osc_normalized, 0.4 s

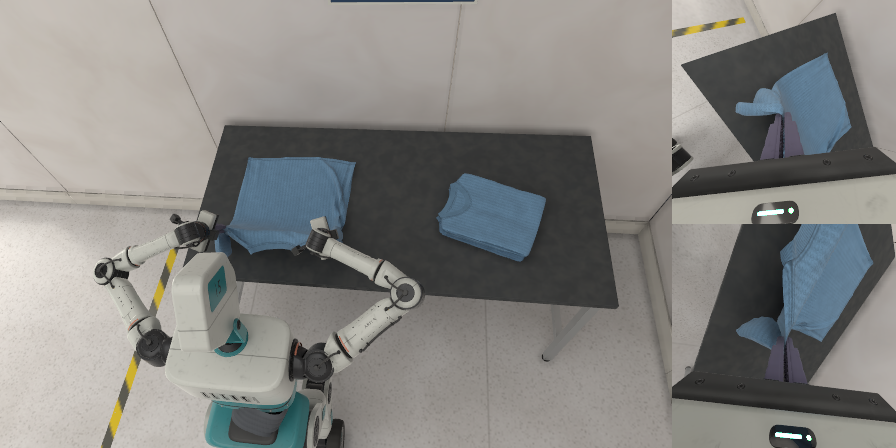R 513 -202 1035, 55 3 -83, 79 32 53, 3. L 515 184 1035, 55 -3 -83, 78 -32 53, 4. Base. Camera -326 -461 2553, 50 14 -86, 11 -99 -9

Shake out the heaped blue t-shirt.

[-0.191, 0.032, -0.233, -0.090, 0.033, 0.241, 0.91, -0.184, -0.026, -0.231, 0.097, 0.032, -0.224, 0.92, 0.000, 0.000, 0.000]
